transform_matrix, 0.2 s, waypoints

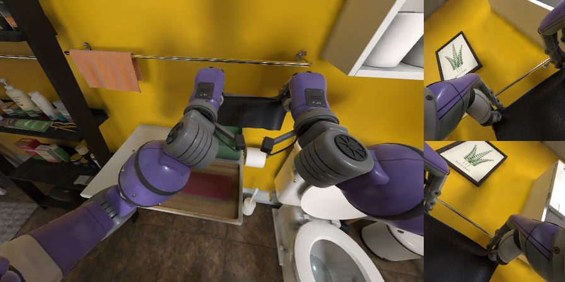R 551 -122 361, 87 0 -49, 49 0 87, 0, tips 13 35 124, 25 48 125, 5 50 127, -10 43 56. L 551 57 359, 87 0 -50, -50 0 -87, 3, tips 13 -29 125, 25 -46 124, 2 -48 125, -10 -43 56. Base. Head 9 45. Camera 174 13 535, 70 11 -70, 16 -99 0
right matrix: -0.003 0.494 0.870 0.551 1.000 0.000 0.003 -0.122 0.002 0.870 -0.494 0.361; gripper: 0.000; thumb: 0.013 0.035 0.124; index: 0.025 0.048 0.125; middle: 0.005 0.050 0.127; ring: -0.010 0.043 0.056
left matrix: -0.002 -0.495 0.869 0.551 -1.000 -0.002 -0.003 0.057 0.003 -0.869 -0.495 0.359; gripper: 0.003; thumb: 0.013 -0.029 0.125; index: 0.025 -0.046 0.124; middle: 0.002 -0.048 0.125; ring: -0.010 -0.043 0.056
base: 0.000 0.000 0.000
head: 0.161 0.779

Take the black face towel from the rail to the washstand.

right matrix: -0.002 0.554 0.833 0.550 1.000 0.001 0.003 -0.109 0.001 0.833 -0.554 0.334; thumb: 0.017 0.053 0.118; index: 0.021 0.041 0.122; middle: 0.005 0.038 0.120; ring: -0.010 0.043 0.055
left matrix: -0.002 -0.553 0.833 0.550 -1.000 0.004 0.000 0.070 -0.004 -0.833 -0.553 0.333; gripper: 0.001; thumb: 0.016 -0.051 0.118; index: 0.021 -0.038 0.121; middle: 0.005 -0.039 0.120
head: 0.163 0.779
